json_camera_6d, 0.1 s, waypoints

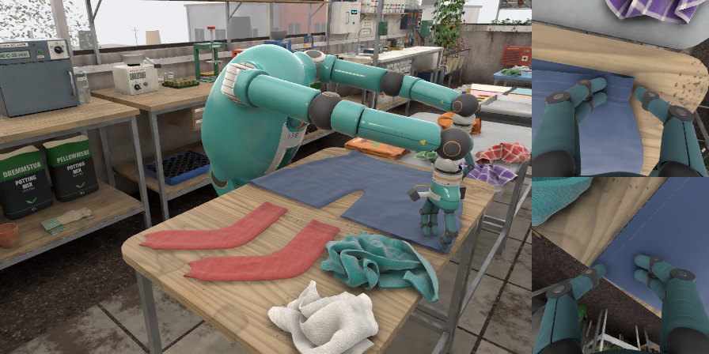R 410 144 911, 3 92 40, -8 -39 92, 40, tips 0 -29 145, 12 28 147, -12 28 147. L 617 -7 1263, 1 92 40, 83 22 -52, 39, tips 0 29 146, 12 -28 146, -12 -28 146. Base. Camera 1317, -1 -92 -39
{"right": {"position": [0.410, 0.144, 0.911], "rotation": [-0.996, 0.061, -0.065, -0.084, -0.392, 0.916], "gripper": 0.040, "thumb": [0.000, -0.029, 0.145], "index": [0.012, 0.028, 0.147], "middle": [-0.012, 0.028, 0.147]}, "left": {"position": [0.617, -0.007, 1.263], "rotation": [0.560, -0.337, 0.756, 0.828, 0.219, -0.516], "gripper": 0.039, "thumb": [0.000, 0.029, 0.146], "index": [0.012, -0.028, 0.146], "middle": [-0.012, -0.028, 0.146]}, "base": [0.000, 0.000, 0.000]}

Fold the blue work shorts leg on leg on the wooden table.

{"right": {"position": [0.412, 0.147, 0.913], "rotation": [-0.994, 0.102, -0.046, -0.083, -0.391, 0.917], "gripper": 0.040, "thumb": [0.000, -0.029, 0.146], "index": [0.012, 0.028, 0.147], "middle": [-0.012, 0.028, 0.147]}, "left": {"position": [0.617, -0.003, 1.265], "rotation": [0.565, -0.328, 0.757, 0.825, 0.227, -0.517], "gripper": 0.041, "thumb": [0.000, 0.029, 0.146], "index": [0.012, -0.027, 0.146], "middle": [-0.012, -0.027, 0.146]}, "base": [0.000, 0.000, 0.000]}
